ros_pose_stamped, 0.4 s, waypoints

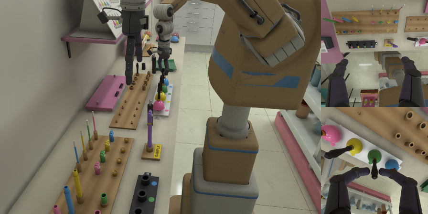R 314 -376 127, 0 0 -100, 44 -90 0, 18, tips 0 -18 130, 0 17 130. L 342 225 409, 0 0 -100, 0 -100 0, 126, tips 0 75 146, 0 -74 147. Base. Camera 216 854 677, 7 -85 -52, -99 -10 3
right_pose: {position: {x: 0.3136, y: -0.3761, z: 0.1274}, orientation: {x: 0.974, y: 0.226, z: -0.002, w: 0.000}}
right_gripper: {position: 0.0179}
right_thumb: {thumb_x: 0.0000, thumb_y: -0.0178, thumb_z: 0.1299}
right_index: {index_x: 0.0000, index_y: 0.0167, index_z: 0.1301}
left_pose: {position: {x: 0.3416, y: 0.2247, z: 0.4087}, orientation: {x: -1.000, y: 0.000, z: 0.001, w: 0.000}}
left_gripper: {position: 0.1261}
left_thumb: {thumb_x: 0.0000, thumb_y: 0.0746, thumb_z: 0.1460}
left_index: {index_x: 0.0000, index_y: -0.0740, index_z: 0.1466}
base: {forward: 0.0000, left: 0.0000, turn_left: 0.000}

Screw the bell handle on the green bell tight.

right_pose: {position: {x: 0.3135, y: -0.3766, z: 0.1276}, orientation: {x: 0.949, y: 0.315, z: -0.003, w: 0.000}}
right_gripper: {position: 0.0081}
right_thumb: {thumb_x: 0.0000, thumb_y: -0.0121, thumb_z: 0.1286}
right_index: {index_x: 0.0000, index_y: 0.0096, index_z: 0.1280}
left_pose: {position: {x: 0.3414, y: 0.2244, z: 0.4089}, orientation: {x: -1.000, y: 0.000, z: 0.001, w: -0.001}}
base: {forward: 0.0000, left: -0.0001, turn_left: 0.000}
